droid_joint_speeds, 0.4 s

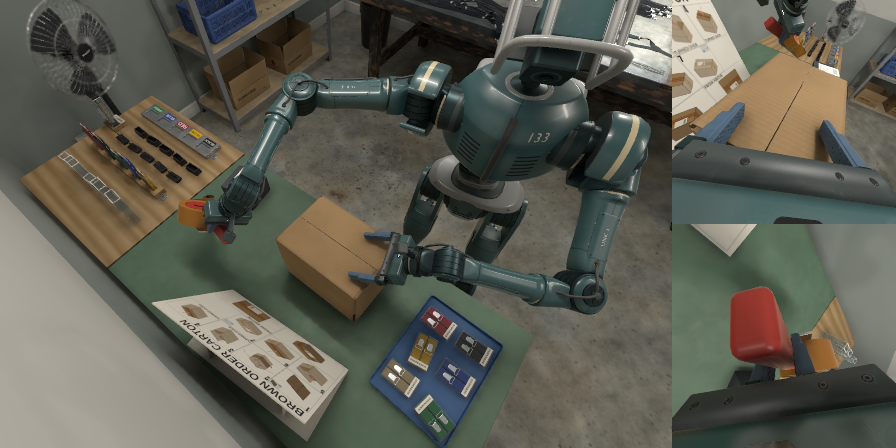R joints 101 64 -112 74 -118 70 -28, 549 -588 1054, 26 -52 -81, 64 -54 55, 22. L joints 61 11 -70 93 -104 39 -15, 451 -191 1088, 12 -90 -42, -99 -13 0, 105. Torso joints 482. Base. Camera 791 -52 1830, -45 -27 -85, -48 88 -3

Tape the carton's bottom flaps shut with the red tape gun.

[0.19, 0.32, 0.21, 0.53, -0.01, 0.11, 0.59, 0.98, 0.00, 0.00, 0.00, 0.00, 0.00, 0.00, 0.00, 0.05, 0.000, 0.000, 0.000, 0.000]
